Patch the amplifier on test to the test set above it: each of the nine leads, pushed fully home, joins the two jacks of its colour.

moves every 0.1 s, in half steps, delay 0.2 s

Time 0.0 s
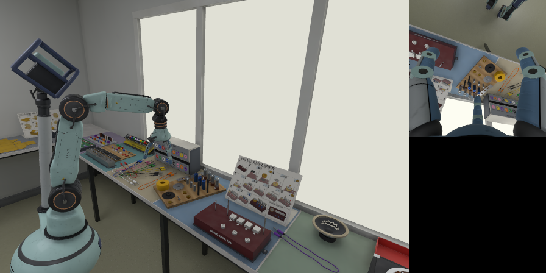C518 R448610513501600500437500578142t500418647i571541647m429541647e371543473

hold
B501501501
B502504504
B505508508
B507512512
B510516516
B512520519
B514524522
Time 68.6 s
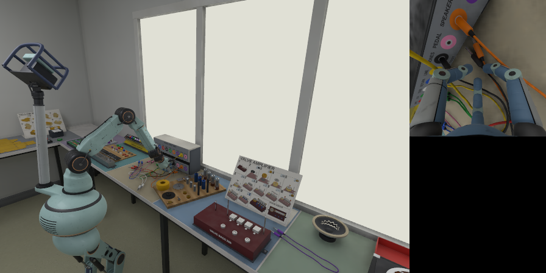C518 R434703661533579551456561434024t500480647i517510646m482510646e376580599

R496510510
R494508510
R490508508
R488506508t500501500
R490504506t500501501
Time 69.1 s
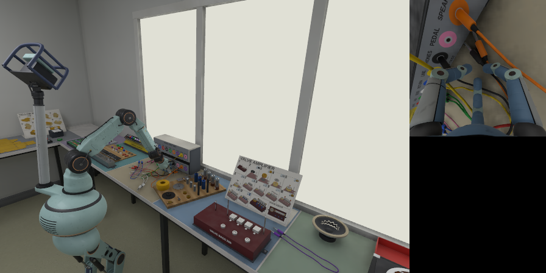C518 R432705663534579552456562434024t500479646i517509646m482510646e376582601

R492504504i500501501m500500501
hold
Rt500501500m500500501
hold
Ri499501500
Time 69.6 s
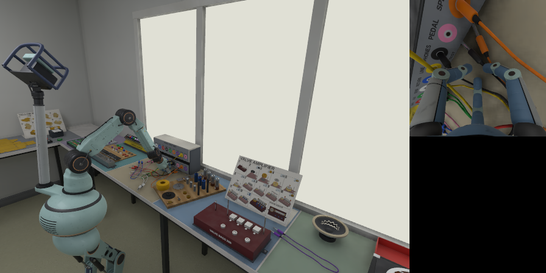C518 R431705664533579552456562434024t500480647i518509647m483509647e375582602

Rm500501500
hold
Ri500502500
hold
Rt500501499m499501500
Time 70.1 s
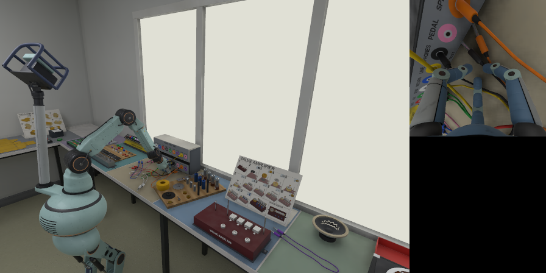C518 R431705664533579552456562434023t500480647i517510647m484510647e375582602

hold
hold
Rm499501500
R500500502500502498500
R504498504500504498500
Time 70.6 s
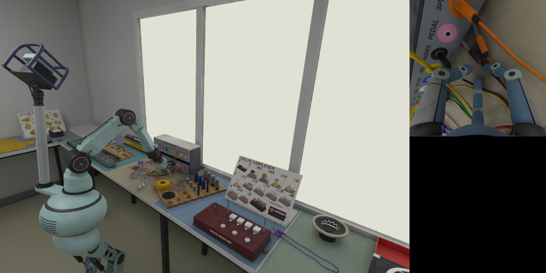C518 R431705664534579552456562434023t500481646i517510647m483510646e375582602

R508496506498504500500t500500501
R512496506498506500500i500500499
R514498506500508500500m500499500
R510504506i500499500
R506512504t500499500
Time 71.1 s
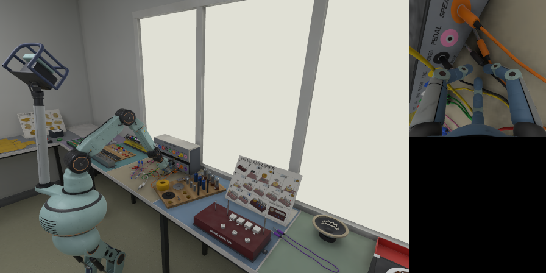C518 R434705665537579550453562437023t500481647i517511646m483511646e375583602

R504516504
R502516504
R500514502
R500514502i501502501
Rm499503502
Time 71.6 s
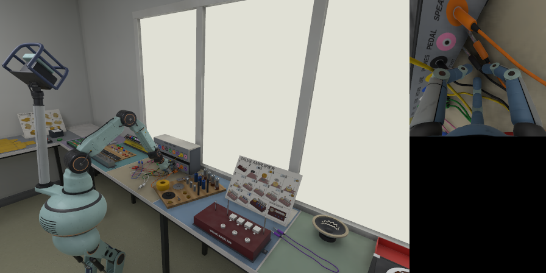C518 R434707665537578550453562437021t500480647i516507646m483508646e376585603

Ri502504502
Rt500500499i502505502m498505502
Ri502506502m498506502
Rt500496500i493498502m507499502
Ri479491490m521491490
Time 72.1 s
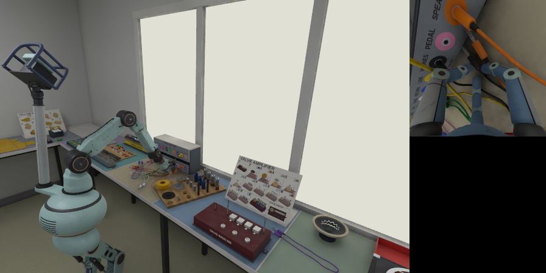C518 R434707665537578550453562437020t500480646i516507645m484506645e376585603

Ri480491490m520492490
Ri486495492m512496493
Ri488497494m510501496
Rm510502496
Ri488496494
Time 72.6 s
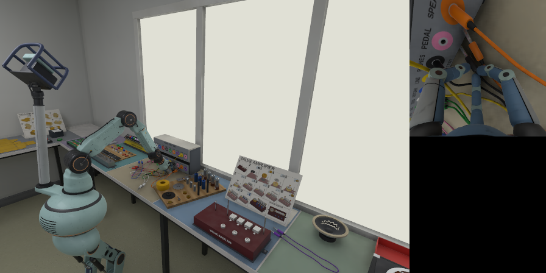C518 R434708665537579550453562437012t500475647i509502644m491501644e376586604

hold
hold
hold
R500500502
R498494500
R494486490
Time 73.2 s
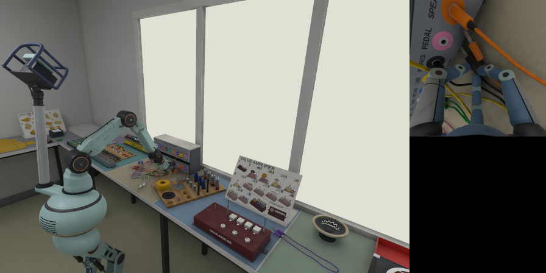C518 R434708665537579550453562437012t500475647i509502644m491502644e376586603

R486478476
R478470456
R469466440498502502500
R459462426500504504500
R453458420500506506500
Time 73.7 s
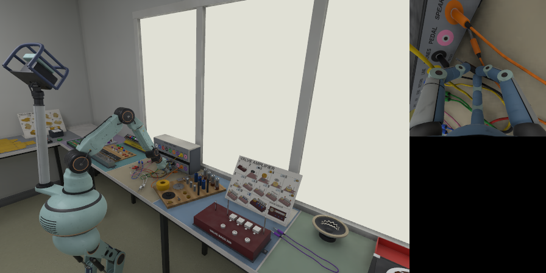C518 R428700654537579549452561437010t500476647i507500643m493503644e373577598

R449448428502510510500
R447436446504512512500
R448424480510508510500
R448418516514504508500
R457422558516498506500
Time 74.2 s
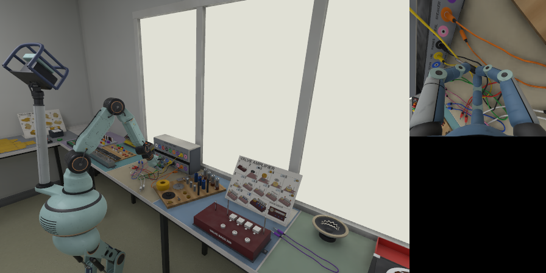C518 R416685641535579550443560444010t500476647i507500643m493503644e361559585

R467430588518494504500
R479446610518492504500
R487458620518492506500
R493478612516496508500
R499494594512500510500
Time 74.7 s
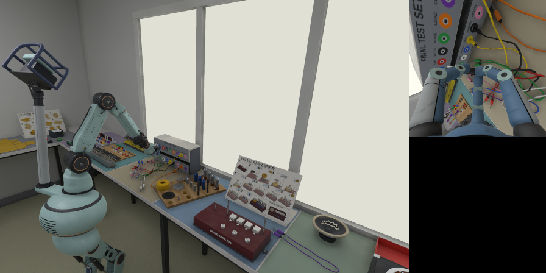C518 R407668665529572563442566452010t500476647i507499643m494505643e352556586

R505514566506502512500
R508526540504504512500
R508524520502504510500
R504516508500504506500
R502508502
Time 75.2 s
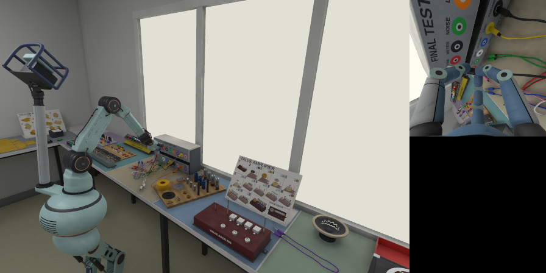C518 R408671681523571567435562457010t500476647i507499643m494505643e356563594

hold
hold
hold
hold
hold
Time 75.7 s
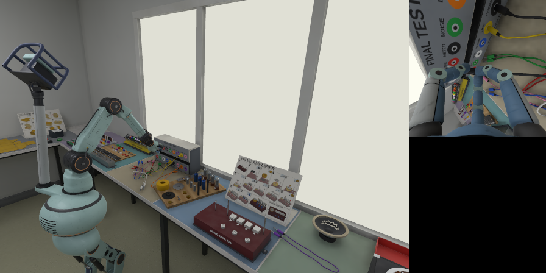C518 R408672681523571567434562457010t500476647i507499643m494505643e357563595

hold
hold
hold
hold
hold
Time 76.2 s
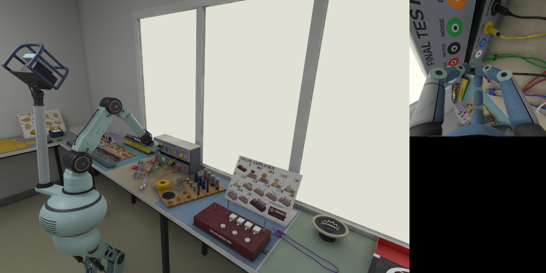C518 R408672681523571567434562457010t500476647i507499643m494505643e357563595

Ri494501498m505498499
Ri482497487m517489485
Ri482497486
Rm516491486
Ri481501488m514495489
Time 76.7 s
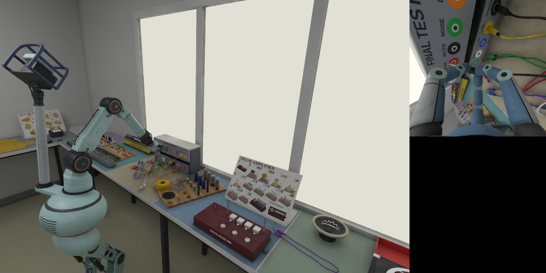C518 R408672681523571566434562457010t500475647i508496642m495501641e357563595

Rt500501499i480502488m513496491
hold
hold
hold
hold
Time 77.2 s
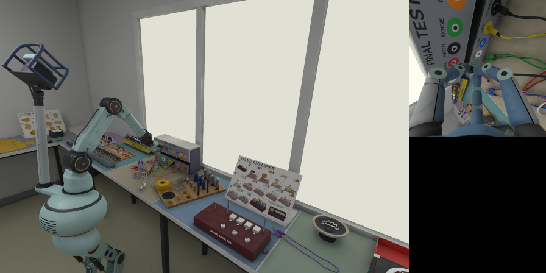C518 R408672681523571567434562457009t500476646i508495642m496501640e357563595

R500500500496508498500
R498500500492516496500
R494500502486524498500
R496500502480530502500
R498498504482526504500
